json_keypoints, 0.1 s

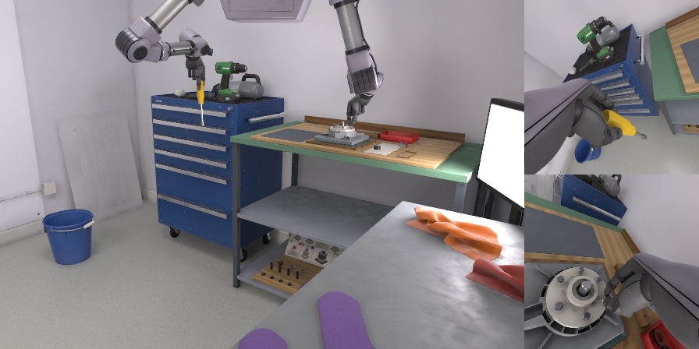R 442 -307 946, 0 7 -100, 90 43 3, 0, tips 14 37 124, 21 55 125, 5 45 65, -12 43 57, -28 39 52. L 321 361 1088, 0 0 -100, -98 -17 0, 20, tips 15 -28 124, 22 -63 125, 5 -62 125, -12 -43 56, -28 -40 50. Base. Camera -1446 -301 1243, 94 20 -29, 21 -98 1
{"right": {"points": [441.9, -315.7, 1065.2, 433.0, -311.3, 945.2, 451.0, -302.7, 945.8], "thumb": [14.3, 37.1, 124.0], "index": [21.1, 54.9, 125.3], "middle": [5.0, 44.6, 64.7], "ring": [-11.7, 42.6, 57.4], "little": [-27.5, 39.3, 51.9]}, "left": {"points": [321.2, 361.0, 1207.7, 301.3, 357.5, 1087.7, 341.0, 364.5, 1087.7], "thumb": [14.8, -27.6, 124.3], "index": [21.9, -63.3, 125.2], "middle": [5.0, -62.5, 125.0], "ring": [-11.8, -42.8, 55.7], "little": [-27.7, -40.1, 50.5]}, "base": [0.0, 0.0, 0.000]}

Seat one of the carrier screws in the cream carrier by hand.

{"right": {"points": [441.5, -315.5, 1063.3, 432.1, -311.2, 943.3, 450.1, -302.6, 943.9], "thumb": [16.6, 43.7, 122.4], "index": [21.2, 49.0, 123.3], "middle": [5.0, 44.7, 64.8], "ring": [-11.6, 42.7, 57.4], "little": [-27.1, 38.6, 52.6]}, "left": {"points": [321.1, 361.2, 1208.0, 308.4, 358.9, 1088.0, 333.6, 363.4, 1088.0], "thumb": [20.4, -65.6, 107.4], "index": [19.9, -41.1, 116.1], "middle": [5.0, -46.3, 117.0], "ring": [-11.7, -42.8, 55.6], "little": [-27.5, -40.2, 50.4]}, "base": [0.0, 0.1, 0.000]}
